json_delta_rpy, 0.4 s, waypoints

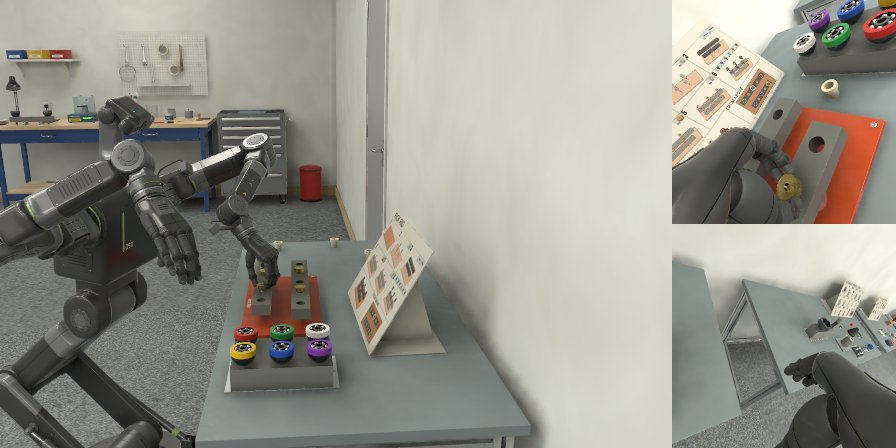R 474 -431 322, 0 0 -100, 88 -47 0, 96, tips 15 -12 123, 21 106 124, 4 106 125, -13 107 122, -28 104 102. L 420 83 97, -1 0 -100, -97 24 1, 22, tips 16 -28 124, 24 -64 125, 6 -65 125, -10 -43 56, -22 -41 51. Base. Camera 1073 -1407 706, -27 93 -26, 96 28 -1

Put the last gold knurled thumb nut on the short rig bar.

{"right": {"position": {"x": -0.1, "y": -0.6, "z": -0.9}, "rotation": {"roll": -0.1, "pitch": 0.1, "yaw": 0.0}}, "left": {"position": {"x": -0.3, "y": -0.5, "z": -1.4}, "rotation": {"roll": -0.3, "pitch": 0.0, "yaw": -36.9}, "grip": 0.07, "thumb": {"thumb_x": 0.3, "thumb_y": -17.0, "thumb_z": -5.0}, "index": {"index_x": -0.8, "index_y": 7.8, "index_z": -1.7}, "middle": {"middle_x": -0.1, "middle_y": 8.0, "middle_z": -2.7}, "ring": {"ring_x": -0.2, "ring_y": 0.2, "ring_z": 0.5}, "little": {"little_x": 0.7, "little_y": 0.8, "little_z": 0.5}}, "base": {"forward": -0.2, "left": 0.0, "turn_left": 0.0}}
